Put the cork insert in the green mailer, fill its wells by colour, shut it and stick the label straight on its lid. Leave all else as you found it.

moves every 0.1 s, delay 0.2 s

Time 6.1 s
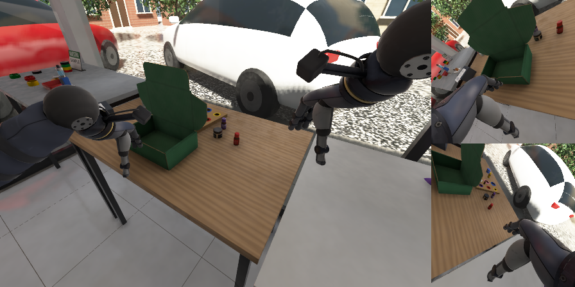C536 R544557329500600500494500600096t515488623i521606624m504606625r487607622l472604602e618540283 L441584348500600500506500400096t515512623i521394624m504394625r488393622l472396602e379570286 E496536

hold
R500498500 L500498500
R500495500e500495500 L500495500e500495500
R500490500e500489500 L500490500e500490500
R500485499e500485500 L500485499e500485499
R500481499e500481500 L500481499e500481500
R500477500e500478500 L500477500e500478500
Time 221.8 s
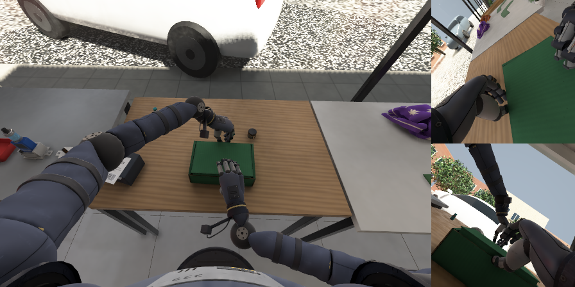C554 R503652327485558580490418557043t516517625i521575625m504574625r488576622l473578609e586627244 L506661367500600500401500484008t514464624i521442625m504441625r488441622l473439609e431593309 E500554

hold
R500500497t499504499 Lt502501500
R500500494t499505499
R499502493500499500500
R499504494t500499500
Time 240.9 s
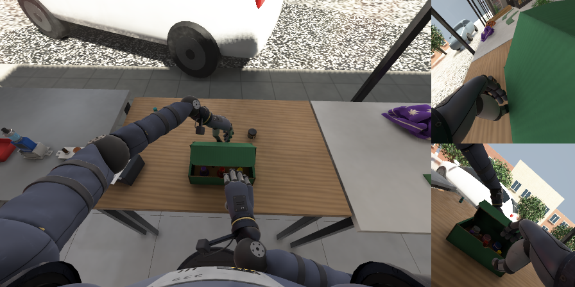C554 R508642307496582557494443582056t515512624i521582625m505583625r488582622l472584609e588627234 L506661367508599491402507483007t516464625i521442625m504442625r488441622l473439609e434594308 E500554

L497488512500500499500t500520500i500482500m500484500r500486500l499483501
L485484513500497497500t500518500i500482500m500486500r500482500l499483500e488492503
L474482510500493494500m500488500r500486500l500487500e468497497
L468484504501490490500e456505489
L469486498501488487500
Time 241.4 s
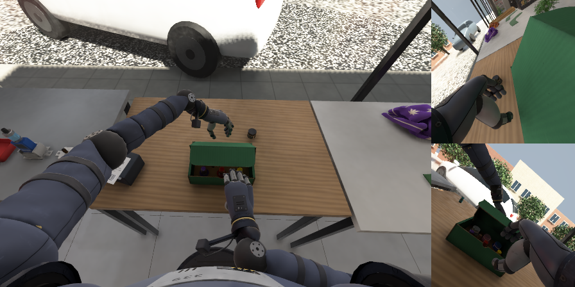C554 R507642307495582557494443582056t515512624i521582625m505583625r488582622l472584609e587627233 L501655372512599492403510479045t515484624i521423625m504425625r488424622l472421610e432592310 E500554

L471486493501487487500
L473483490500487487500
L474480487500487488500
L474479486501487488500
L476482485501487487500
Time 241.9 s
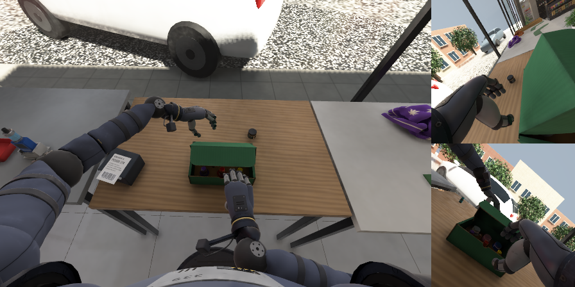C554 R507642307495582557494443582056t515512624i521582625m505583625r488582622l472584609e588627234 L486646370535594498415531458052t515487624i521420625m504419625r488419621l473417610e407596299 E500554

L479486485500487487500
L482491484500487487500e475506468
L483495483501487487500e479508465
L482499480501488487500e483512460
L480501476501488487500
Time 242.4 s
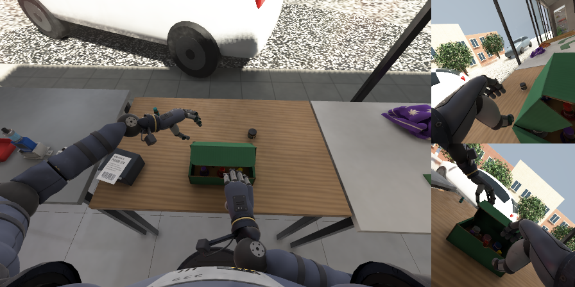C554 R507642307495582557494443582056t515512624i521582625m505583625r488582622l472584609e588627234 L476638363554584510435548441052t515487624i521420625m504419625r488419621l473417610e388599282 E500554

L481504474501487487500
L484508474500488488500
L494513480500491492500
L503515488500495495500
L504509496
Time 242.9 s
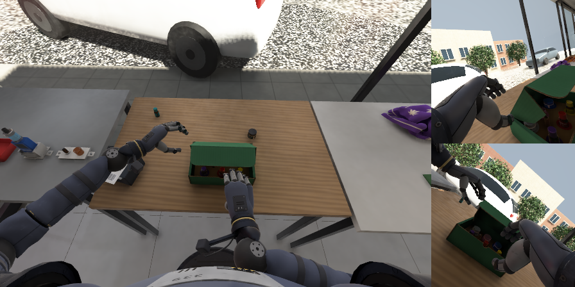C554 R508643307495582557494443582056t515512624i521582625m505583625r488582622l472584609e588627234 L466638351568569526465561429052t515487624i521420625m504419625r488419621l473417610e383609257 E500554

hold
L500501500500500500500
hold
L501500499
L505500499
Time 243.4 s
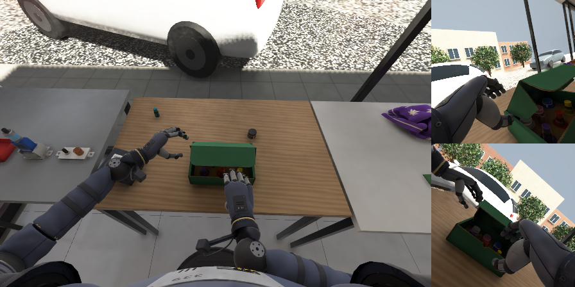C554 R507643307496582557494443582056t515512624i521582625m505583625r488582622l472584609e588627233 L467642348570566529471563428052t515487624i521420625m504419625r488419621l473417610e386614250 E500554

L509501498
L511502497
L511503496
L510503496
L511503497500499499500t500497500i500503500m500503500r500503500l500503500
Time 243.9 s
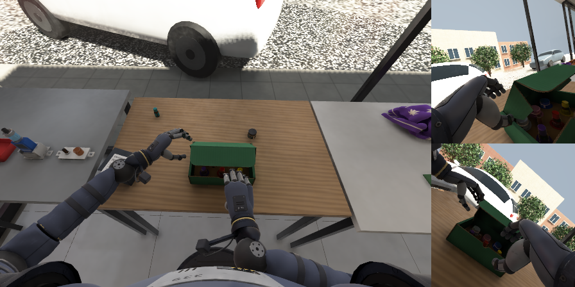C554 R507643307496582557494443582056t515512624i521582625m505583625r488582622l472584609e588627233 L470643347570566529471563428052t515487624i521420625m504419625r488419621l473417610e387615250 E500554

L514503497500496494500t501494500m500501500
L517504498499492488500t500496500m500503500r500503500l500501500
L514504499499493487500t500496500i500502500m500501500r500503500l500503500
L509501501499496490500t501489499i500506500m500504500r500505500l500506500
L507500503499499492500t502480496i500511499m500506499r500505500
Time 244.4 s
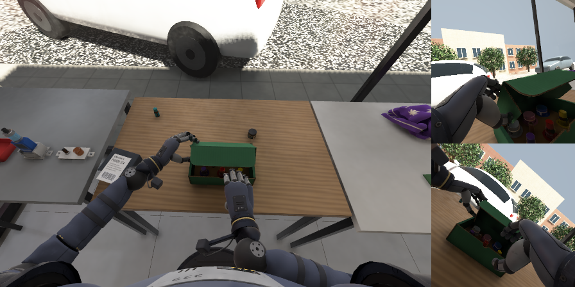C554 R507643307496582557494443582056t515512624i521582625m505583625r488582622l472584609e588627233 L478645345575557534484565425045t515482624i521423625m504421625r488422621l473419610e396622245 E500554

L506500504500501493500t501486497i500507499m500504499
L506500504500501494500t501490498i500508499m500506500r500504500l500504500e511505503
L506500503499502495500t500494499i500509499m500505500r500506500l500506500e507503505
L505500503499502496500t500494499i500508499m500505500e509503505
L505500504500502495500t500492498i500508498m500505499r500505500l500505500e510504504
